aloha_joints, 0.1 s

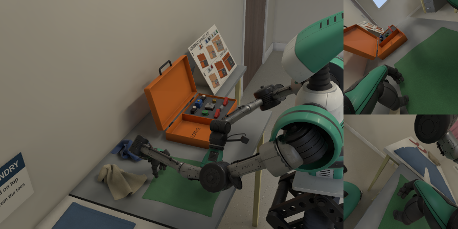R joints 58 24 -76 105 66 -60 -18, 352 103 832, 0 0 -100, -2 100 0, 38, tips 14 20 124, 23 73 125, 6 73 125, -10 40 66, -22 39 60. L joints 58 13 -30 50 67 -86 -76, 594 107 830, 0 0 -100, -1 100 0, 38, tips 15 -20 124, 24 -73 125, 7 -73 125, -10 -40 66, -21 -39 60. Torso joints 260. Base. Camera -38 1185 1838, 39 -76 -51, -90 -42 -6
[1.018, 0.221, -0.515, 0.864, 1.164, -1.500, -1.331, 0.40, 0.015, -0.020, 0.124, 0.024, -0.073, 0.125, 0.007, -0.073, 0.125, -0.010, -0.040, 0.066, -0.021, -0.039, 0.060, 1.004, 0.415, -1.322, 1.841, 1.159, -1.056, -0.314, 0.40, 0.014, 0.020, 0.124, 0.023, 0.073, 0.125, 0.006, 0.073, 0.125, -0.010, 0.040, 0.066, -0.022, 0.039, 0.060, 0.260, 0.000, 0.000, 0.000]

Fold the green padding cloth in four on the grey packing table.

[1.002, 0.222, -0.515, 0.859, 1.158, -1.474, -1.343, 0.40, 0.015, -0.020, 0.124, 0.024, -0.073, 0.125, 0.007, -0.074, 0.125, -0.010, -0.040, 0.067, -0.022, -0.039, 0.060, 0.989, 0.413, -1.333, 1.822, 1.149, -1.036, -0.338, 0.40, 0.015, 0.020, 0.124, 0.023, 0.073, 0.125, 0.006, 0.073, 0.125, -0.010, 0.040, 0.066, -0.021, 0.039, 0.059, 0.260, 0.000, 0.000, 0.000]
